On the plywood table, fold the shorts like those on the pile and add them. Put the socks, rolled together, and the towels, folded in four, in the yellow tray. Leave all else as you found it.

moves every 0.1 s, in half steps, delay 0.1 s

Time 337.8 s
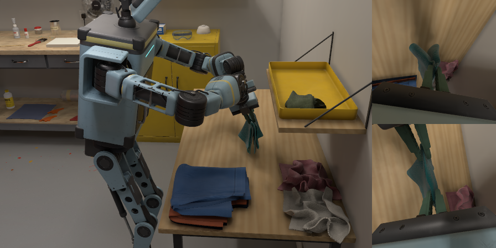C527 R562688618539588527592463489009e499635538 L564688641532588465592462490009e513659727

hold
hold
hold
hold
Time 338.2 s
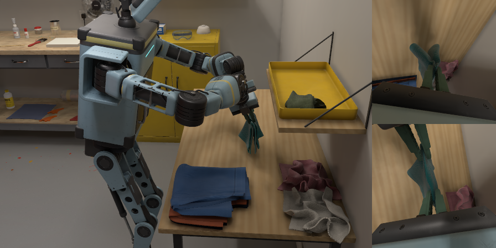C527 R562688618539588527592463489009e499635538 L565688641532588465592462490009e513659727

hold
R490482500501498496500 L488482501502498498500
R478462501501498494500 L476460501503498495500
R467440499501498494500 L467440501503498493500
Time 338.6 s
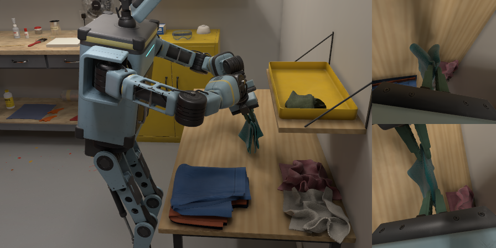C527 R560686618540587528591461489009e498633536 L563686641533588466592461490009e514658727

R463432500501498494500e490464476 L466432502503498493500
R469424501503498493500e491458477 L469424501503498493500
R475424499503498493500 L476424501503498493500
R485422497502498491500 L484422500500498492500
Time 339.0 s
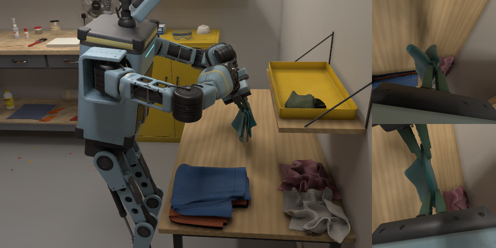C527 R553671618544585529590457490009e496625532 L556671641538587468590457490009e516652727

R491422498502498489500 L491422498500498490500
R496420499500498490500 L496420499502500489500e520454489
R498414498501498487500 L496416499501498487500
R497414497501498487500 L498414498501498487500
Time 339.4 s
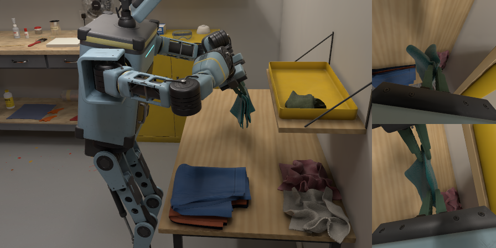C527 R551653618550581531586450491009e494618530 L554653641545584469586450490009e520643724

R497416497501498487500 L498416498501498487500
R499420496501498487500e493460495 L500420498501498487500
R502426498502498489500e493462497 L502426498502498489500
R503428497502498491500e494468499 L505428497502498491500
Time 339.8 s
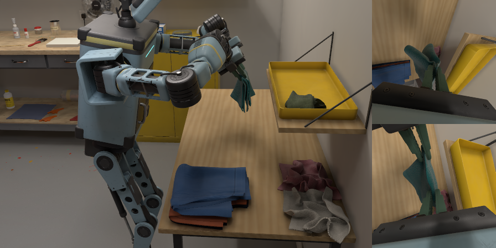C527 R551636617557576533582443491009e493610529 L554636640552580470582443491008e524633720

R507428494503498493500e494470501 L507428494503498493500
R508432492503498495500 L509432494505498495500
R510440491503498497500 L510438491505496497500
R511450493503498495500 L513450493505496495500
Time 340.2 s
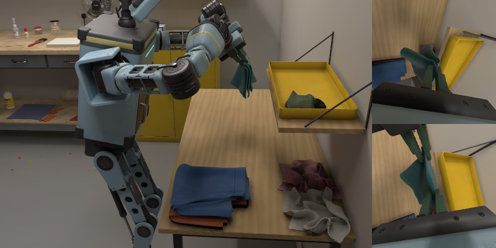C527 R552621616559573535579440491009e492605529 L555620639556578473579440491008e525622714

R509464496 L509464496505498495500
R506480499502500498500 L506480499
hold
hold
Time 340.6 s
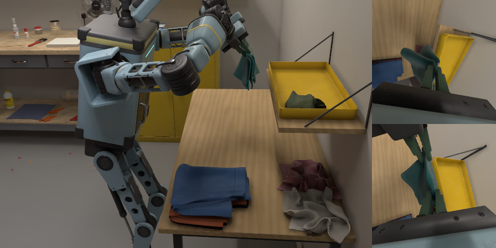C527 R554614615560571537579439491009e492603529 L557614638558578476578439490008e526618712

hold
hold
hold
B502500500
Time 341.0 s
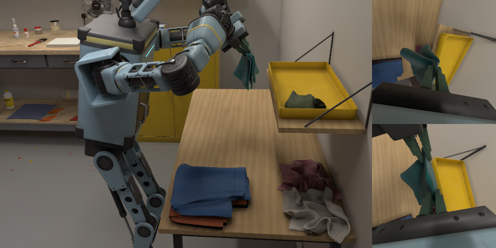C527 R554614615560571537578439491009e492603529 L557614638558578476578439490008e526618712

B511499501
B523498502
B529498503
B525498502
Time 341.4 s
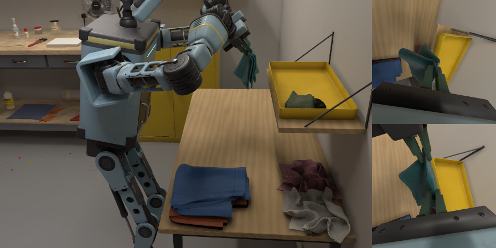C527 R559613615560571537578438491009e500603528 L562613638558577476578438491008e533618711

hold
hold
hold
hold
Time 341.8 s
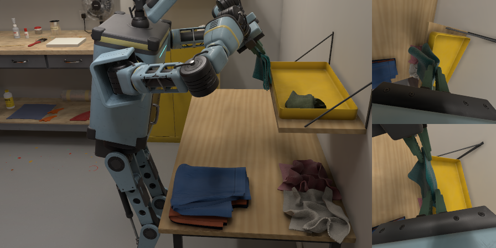C527 R565614614560571537578439491009e503603527 L568614637558578476578439491008e536618710

R510506498500500500500
hold
hold
hold
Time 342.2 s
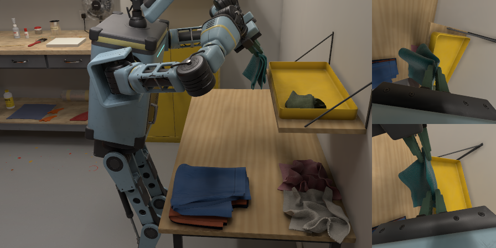C527 R566615614560571537579439491009e503603527 L568614637558578476579439491008e536618711

hold
hold
hold
hold
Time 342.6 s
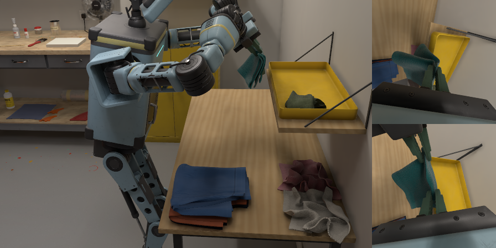C527 R565614614560571537578438491009e503603527 L568614637558578476578439491008e536618711

R498498500 L498498500
hold
hold
hold
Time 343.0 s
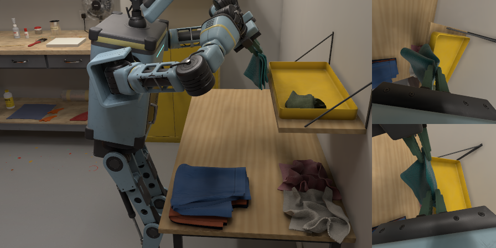C527 R565614614560571537578438491009e503603527 L567614637558578476578439491008e536618711

R520500498500500500500 L520500499500500500500
R542502495500500502500 L542502497500500502500
R560506494 L560506494
R570508492500500502500 L570508494500500502500
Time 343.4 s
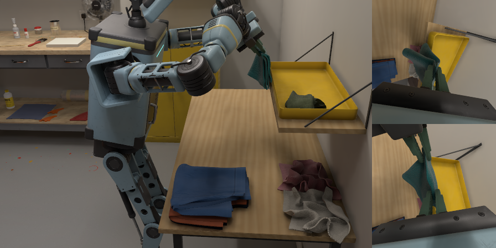C527 R571614613559571538579439491009e505604530 L573614636557579476579440491008e536618709

R570508492500500502500 L572508494
R566508493500500502500 L568508493500498502500
R560512493498500502500 L560512494500498502500
R554516492499500504500 L554518494498500502500
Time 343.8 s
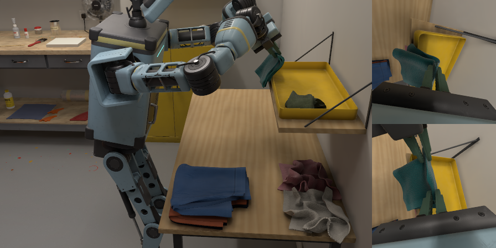C527 R586616612557573538581441491009e510606536 L588616635555580477581442491008e536617705

R548522493501502504500 L550524495499500504500e499496488
R546526496501502504500 L546526496501500504500
R544528494 L542526495500500502500
R542532495501500504500 L542530495501500504500
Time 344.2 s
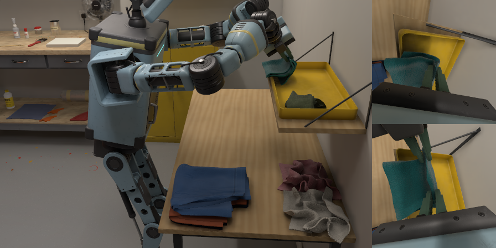C527 R596621611555575538583444491009e513608542 L599621634553582477582444491008e536617702

R542532495501500506500 L542532497501500506500
R542534495499500506500e513504530 L542534497501500506500
R540538495499500504500 L540538495501500504500
R538536495501500504500 L538538495501500506500
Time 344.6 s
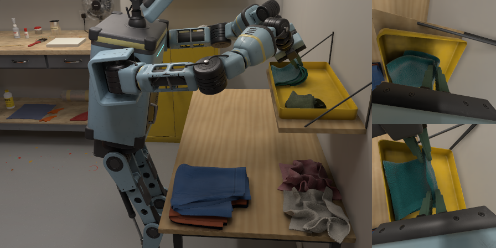C527 R605629610552577538585448491009e516610548 L608628633549584477585448490008e536618696

R532530495501500506500 L532530497501498506500
R522522497501500506500 L522522497499500506500
R510512498 L510512500
R504504499
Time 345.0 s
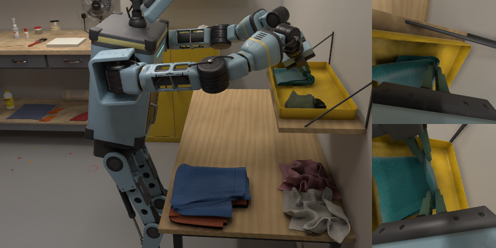C527 R611635609549578539587451490009e518612554 L614635632546586477587451490008e535617691

hold
R500500500498500502500
hold
hold
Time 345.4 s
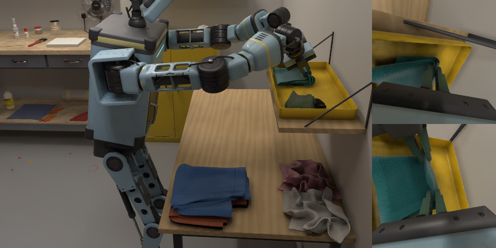C527 R611635609548579539587452490009e518612555 L614635632546586477587451490008e535617691

R504504499 L504506499
R508510498 L508510498
R510512498 L512512499
R514512497 L514512499
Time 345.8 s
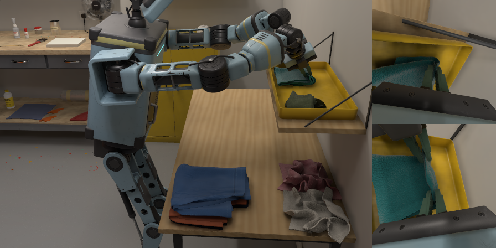C527 R613636609548579539587452491009e519613556 L615636632546586477587451490008e535617690

R518508498500500498500 L516508498502500498500
R520506498499502496500 L518506498501498496500
R520504498499502494500 L520504499
R518504496 L518504498499500496500
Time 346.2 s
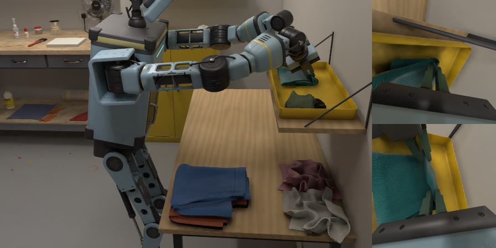C527 R616637609550578538586450490009e520613559 L619637632548585477586450491008e534616686

R512504497500500498500
L504504501
R502502500
hold
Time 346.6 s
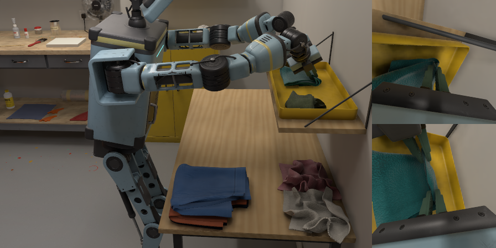C527 R618637608551577538585449490009e520613560 L620637631549584477585448491008e534616686

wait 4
R492502500 L492502502500500502500
R482504502500500502500 L484502504
R476504503501500504500 L476504503501500504500
R474504502 L472504504
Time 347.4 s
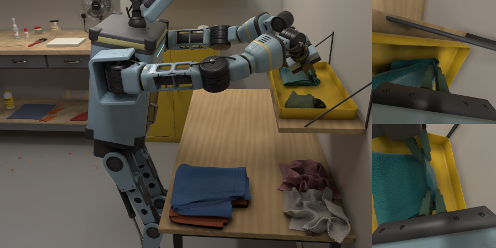C527 R616638609551577539585449490009e519614556 L618637632548584477585449491008e535618689

R476504501499500504500 L476504503501500506500
R482504500499500506510 L482504502501500506510
R492502500499500504504 L492502502501500504504
R498500500500500502513 L498500502500500502510
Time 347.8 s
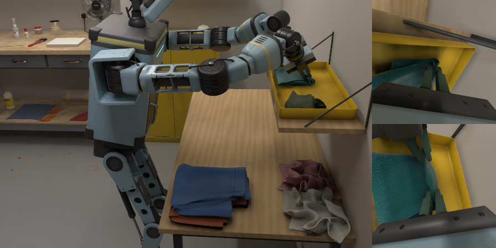C527 R611638609549578539587451490017e518614554 L614638632546586477586451490018e535620692

R502494500 L502494500500500502500
R502490500500500500514 L502488500500500502521
R498484500 L498482500
R492474502498498500510 L492476502500500500509
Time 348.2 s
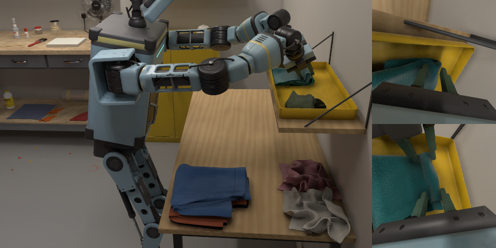C527 R612636609549578539587451490034e518613554 L614636632545586477587452490035e535618691

R488462503 L488464501
R482458502500500500500e494472493 L484456502e500474508
R475450499502500498500e489470480 L476450503500500498500
R469442497501500494500 L469444509499500494500
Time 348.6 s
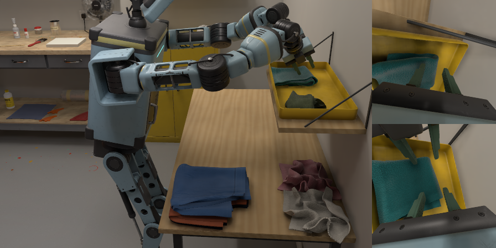C527 R609628609549578539587451490044e517608552 L611628633546586477587451490043e535613693

R459436499498500492500 L461436511498500492500
R452436497499500494500 L456436516500500492500
R458442495501500494500 L460442513500500492500
R468456495501500494500 L470456511499500494500
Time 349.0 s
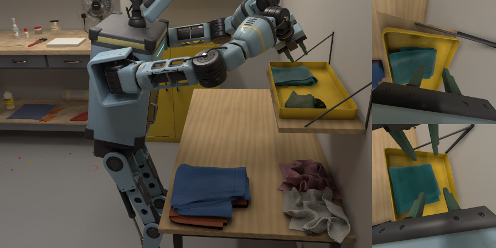C527 R600614609553576538584446491044e513603545 L603614635551583477583446491043e535610699

R483478498499500496500 L485478506
L497494503500500500500
R500502502
R500500502
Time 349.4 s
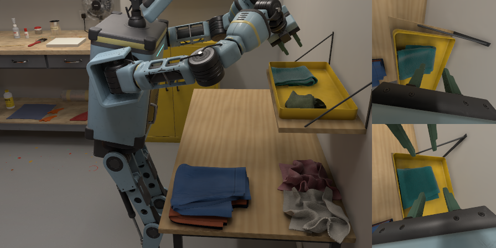C527 R596610608555575538582444490044e512602543 L600610637553582476582444491043e535610701

hold
hold
hold
hold
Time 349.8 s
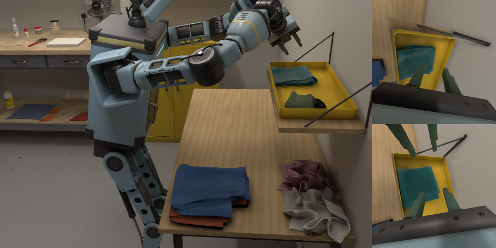C527 R596610608555575538583444491044e512602543 L600610636553582476582444491043e535610700

hold
R498500500503512503500 L484500518507512496500
R494500499506526509500 L467500536515524494500
R490500500507532513500 L455500553519528494500
R490502500507532513500 L448500561519528494497e496508571
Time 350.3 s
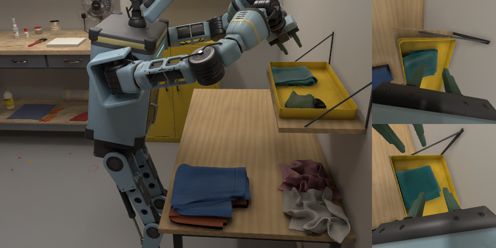C527 R595610608556576532583450476044e512600544 L594610643553582477578443474043e535612709

R492506500507532511500e499484504 L443500564519530494500e490496582
R489506498507532513500 L440500563520530496500e483488586
R490502500509530512500 L442498558520528496500e477478581
R492502500509530510503 L446500551520528496500e475480569
